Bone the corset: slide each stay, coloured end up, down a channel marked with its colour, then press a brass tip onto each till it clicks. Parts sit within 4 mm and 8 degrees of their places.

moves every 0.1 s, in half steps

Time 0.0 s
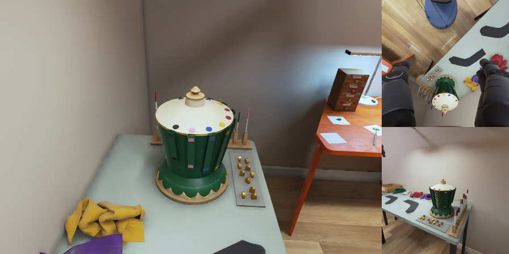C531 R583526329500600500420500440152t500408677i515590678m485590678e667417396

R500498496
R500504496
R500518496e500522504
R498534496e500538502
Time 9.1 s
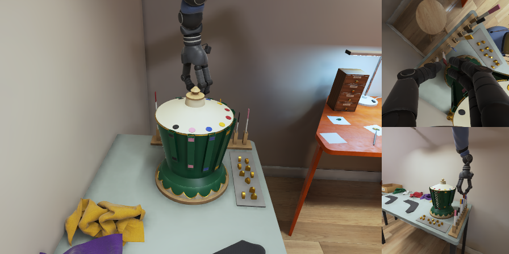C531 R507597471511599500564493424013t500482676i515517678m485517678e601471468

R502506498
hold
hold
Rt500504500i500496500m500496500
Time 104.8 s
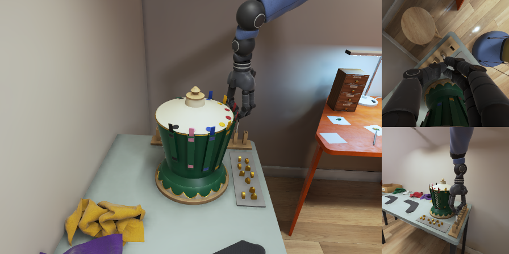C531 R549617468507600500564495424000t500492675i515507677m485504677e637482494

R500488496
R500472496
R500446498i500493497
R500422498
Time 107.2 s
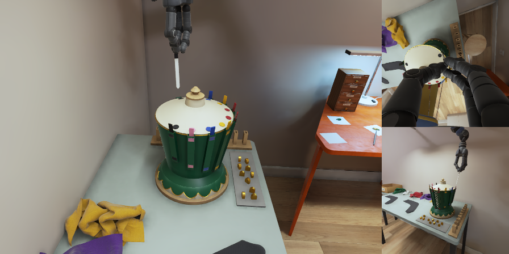C531 R490552454504600494539504592000t500492675i515507677m485504677e599445447

R502516492
Ri500492497
R500500494
hold
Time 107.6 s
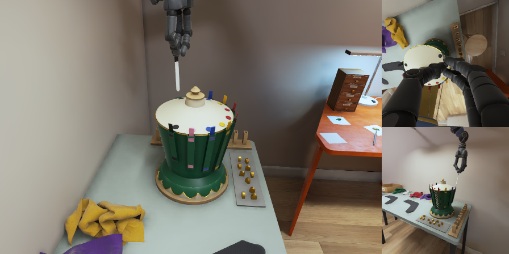C531 R490553454503600494539504592000t500492675i515506678m485504677e599446448

Ri500493497
hold
hold
Rt500507498
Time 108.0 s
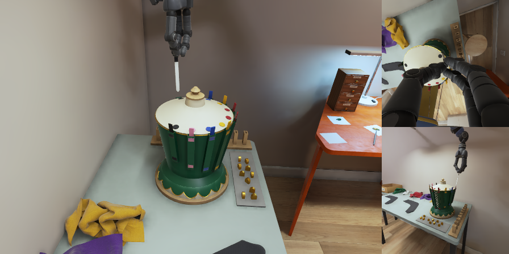C531 R490553454503600494539504592000t500492675i515506678m485504677e599446448

R502498496
hold
Rt500507497i500492497m500495498
hold
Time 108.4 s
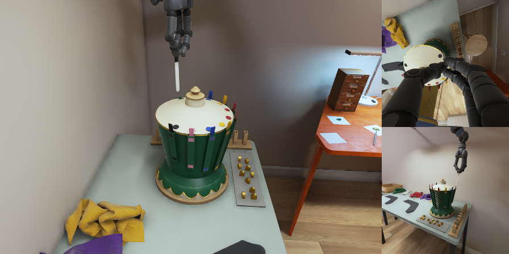C531 R490553454503600494539504592000t500492676i515506678m485504677e599446448

hold
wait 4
R500506496500502498500
R502516496498504498500
R502522494
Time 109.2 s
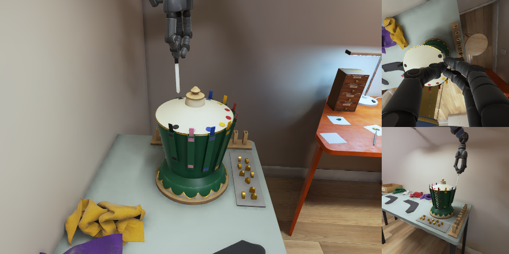C531 R490555454504600493540504591000t500492676i515506678m485504677e598448449

R502522494
R502522492
R502524492
R504538490
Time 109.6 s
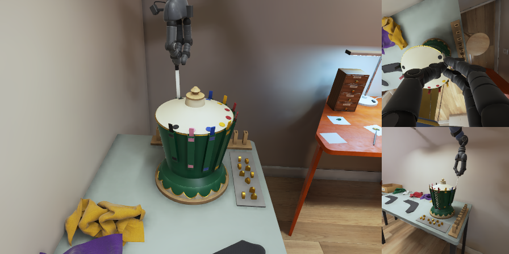C531 R491560453504600493541505591000t500492676i515506678m485504677e598450451

R505554486
R507570486
R507574484
R507572484
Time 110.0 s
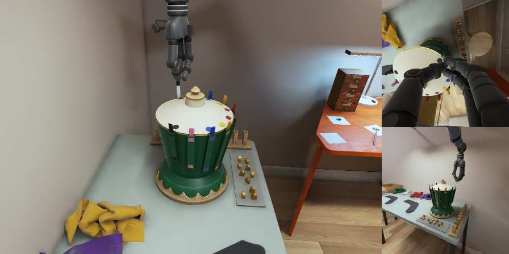C531 R492575451505600493541505591000t500492676i515506678m485504677e597457456

R505558486
R505542488
R502524492
R502512494
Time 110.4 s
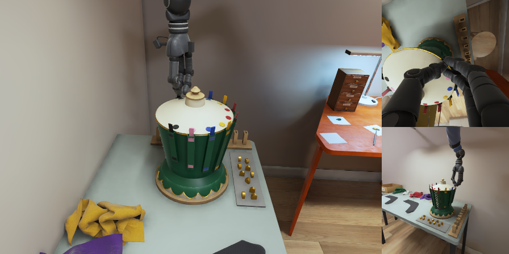C531 R493585449504600493541505591000t500492676i515506678m485504677e596462458

hold
hold
hold
R502498498500482502500t500504499i500495498m500497499
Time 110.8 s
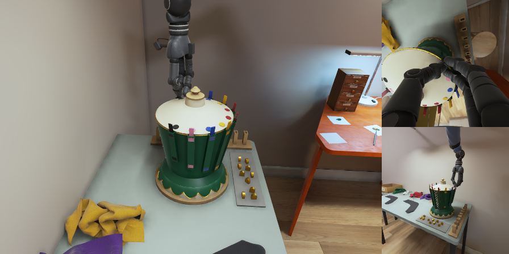C531 R493585449504600493541505591000t500492676i515506678m485504677e596463459

R502498498498466504500t500499500i500499500m500499500
R502496498498470504500t500498500i500502500m500502500
R500492500498484504500t500497500i500503500m500503500
R500478502500494502500t500497500i500504500m500504500
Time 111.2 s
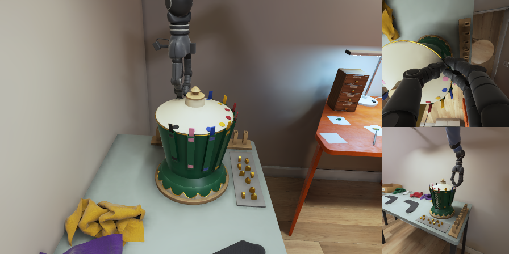C531 R493585449503600492523507597000t500490676i515508678m485506677e597461458

R500462504t500492500i500509500m500509500
R506444502m500509501
R522436501500502500500m500508501
R554438497500508500500
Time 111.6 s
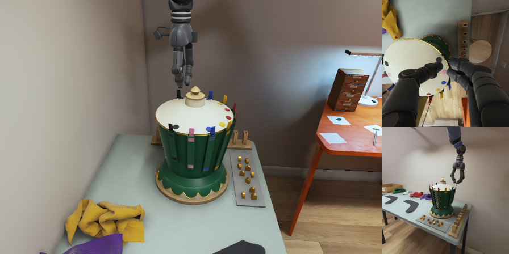C531 R495576450503600492522507597010t500483676i515516678m485515678e601455458

R584444492502516498500t500499500
R607460485502524498500
R619476480502532498500e594480553
R621500472502538496500e589494554
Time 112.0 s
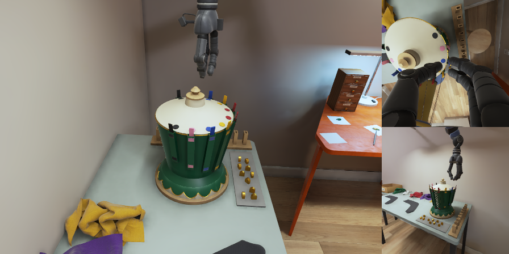C531 R515567449501600494538505592013t500482676i515517678m485517678e620448467

R618520462502540496500e578510554
R608540453502540496500e564524551
R603556449502542496500e550534548
R593570446502542496500e532542544
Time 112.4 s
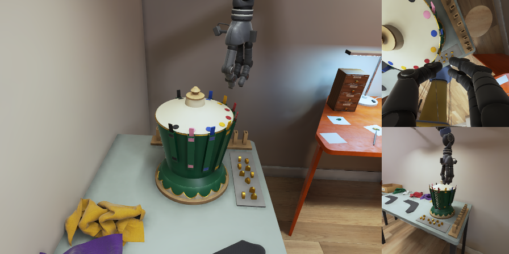C531 R538575440501600496563503577013t500482676i515517678m485517678e635451478

R583578444502540498500e518548539
R575586442502540498500e504552534
R569590441502540498500e495554530
R561594441502540498500e479558523
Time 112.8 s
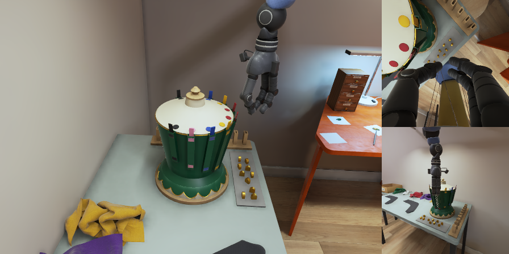C531 R555593429501600498583501556013t500482676i515517678m485517678e636460485

R551598440502540498500e467564520
R535604442502542500500e449572512
R517608445502540500500e438578507
R490604451500534500500e428578497
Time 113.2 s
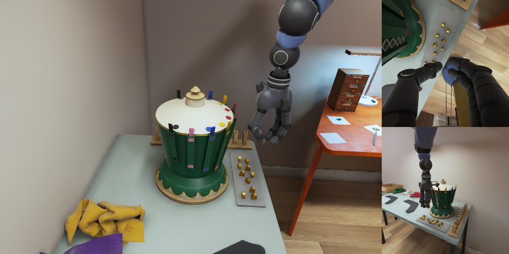C531 R562615418500600499596500529013t500482676i515517678m485517678e625474486

R468594460500526500500
R461580470502518500500
R465568474502512502500
R473552483
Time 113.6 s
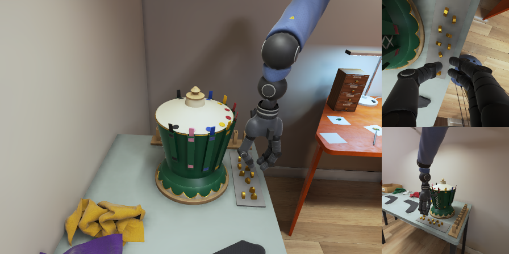C531 R555633411501600500599499515013t500482676i515517678m485517678e610488482

R481540487500502502500
R490528494e486522497
R498520496
R500508498
